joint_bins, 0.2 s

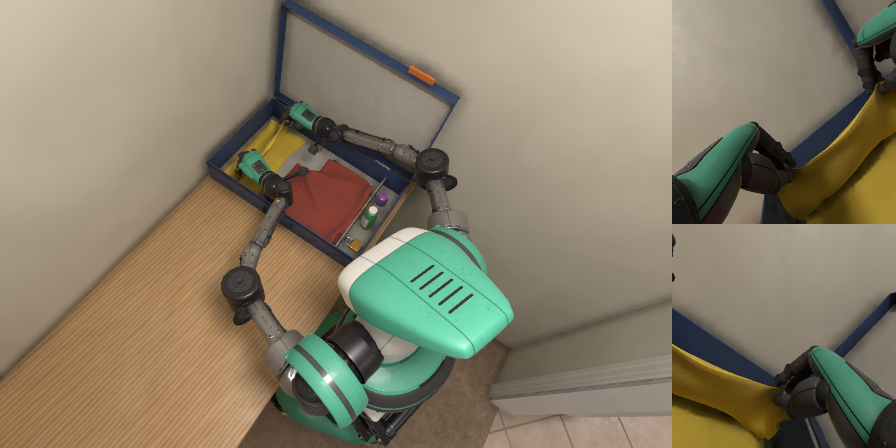R joints 90 46 -102 64 120 6 -26, 768 -279 130, 62 16 -77, 75 19 64, 0, tips 16 37 124, 27 50 125, 3 49 125, -10 43 56, -22 42 51. L joints 82 3 -93 63 -2 -61 94, 711 -80 126, 63 0 -78, -78 -1 -63, 0, tips 15 -36 125, 24 -50 125, 3 -48 125, -10 -43 56, -22 -42 51. Torso joints 236. Base. Camera 58 330 1265, 24 -38 -89, -66 -74 14

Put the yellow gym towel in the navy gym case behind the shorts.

144 130 103 134 147 126 123 0 128 128 128 128 128 128 128 128 128 128 128 128 128 128 128 129 129 127 133 138 124 125 0 128 128 128 128 128 128 128 128 128 128 128 128 128 128 128 128 128 128 128
